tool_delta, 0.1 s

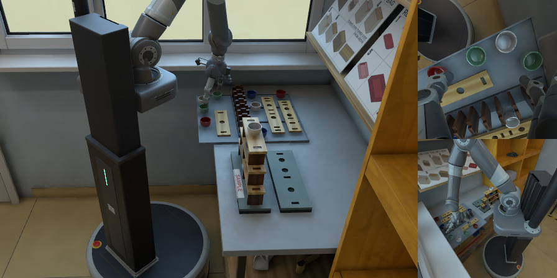R 31 907 1653, -9 99 5, 41 -1 91, 128, tips 0 -78 176, 30 123 158, 0 74 178, -30 125 157. Base. Camera 1015, 1 58 82, 100 -1 0

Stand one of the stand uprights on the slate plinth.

R471501484497498526484t500505500i500501499m500488500r500500500 B500500500
